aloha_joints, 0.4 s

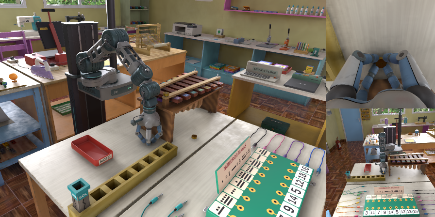R joints 63 -62 49 88 0 43 -132, 579 -155 18, 0 0 -100, -66 75 0, 21, tips 0 -19 157, 20 0 157, 0 21 157, -20 0 157. Torso joints 567. Base. Camera 1201 -846 642, -56 71 -44, 77 63 5
[1.104, -1.090, 0.854, 1.534, 0.000, 0.753, -2.307, 0.13, 0.000, -0.019, 0.157, 0.020, 0.000, 0.157, 0.000, 0.021, 0.157, -0.020, 0.000, 0.157, 0.567, 0.000, 0.000, 0.000]

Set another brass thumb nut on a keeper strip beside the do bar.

[1.103, -1.089, 0.776, 1.546, 0.001, 0.818, -2.307, 0.04, 0.000, -0.006, 0.152, 0.003, 0.000, 0.148, 0.000, 0.003, 0.149, -0.005, 0.000, 0.149, 0.567, 0.000, 0.000, 0.000]
